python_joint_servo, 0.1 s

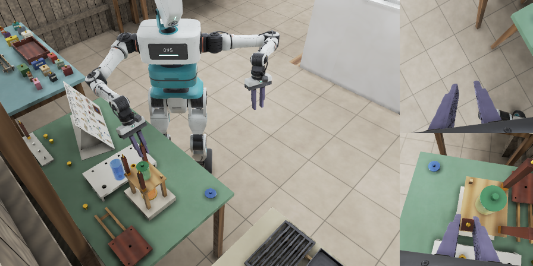R joints 80 23 -70 68 77 -77 -3, 644 -83 982, 28 29 -91, 72 -70 0, 23. L joints 101 101 -89 123 87 -94 47, 332 471 1008, 16 8 -98, 42 -91 0, 32. Torso joints 388. Base. Camera 1612 254 2112, -70 -5 -72, -4 100 -3
right.servo_j([1.392, 0.397, -1.226, 1.191, 1.338, -1.342, -0.060])
right.gripper.move(0.023)
left.servo_j([1.760, 1.756, -1.558, 2.154, 1.520, -1.639, 0.824])
left.gripper.move(0.032)
torso.move(0.388)
base.move(0.000, 0.000, 0.000)

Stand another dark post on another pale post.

right.gripper.move(0.032)
